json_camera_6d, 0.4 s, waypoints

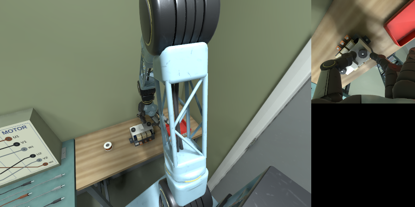R -44 123 875, 1 75 66, 93 23 -29, 38, tips 0 -31 175, 30 125 157, 0 30 178, -30 120 161. Camera 1648, 0 -75 -66
{"arm": {"position": [-0.044, 0.123, 0.875], "rotation": [0.369, -0.617, 0.695, 0.929, 0.235, -0.286], "gripper": 0.038, "thumb": [0.000, -0.031, 0.175], "index": [0.030, 0.125, 0.157], "middle": [0.000, 0.030, 0.178], "ring": [-0.030, 0.120, 0.161]}}

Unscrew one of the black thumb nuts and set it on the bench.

{"arm": {"position": [-0.044, 0.126, 0.878], "rotation": [0.697, -0.477, 0.535, 0.717, 0.451, -0.532], "gripper": 0.038, "thumb": [0.000, -0.031, 0.175], "index": [0.030, 0.126, 0.156], "middle": [0.000, 0.030, 0.178], "ring": [-0.030, 0.122, 0.159]}}
